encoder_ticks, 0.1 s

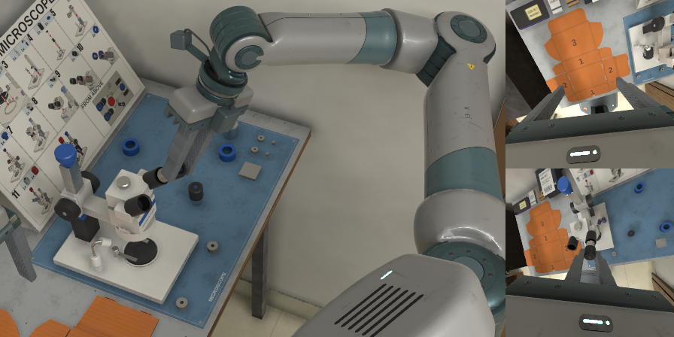R joints 86 70 -69 121 96 -81 66, 544 -318 1058, 26 30 -92, -19 -92 -36, 26. L joints 97 18 -78 94 -82 104 -102, 589 32 1092, 0 0 -100, 0 -100 0, 128. Torso joints 695. Base. Camera 31 258 1969, 35 -54 -77, -84 -55 0
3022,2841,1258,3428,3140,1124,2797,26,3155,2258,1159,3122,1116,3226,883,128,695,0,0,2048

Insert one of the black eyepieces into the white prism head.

3015,2835,1255,3420,3130,1131,2794,1,3155,2258,1159,3122,1116,3226,883,128,695,0,0,2048
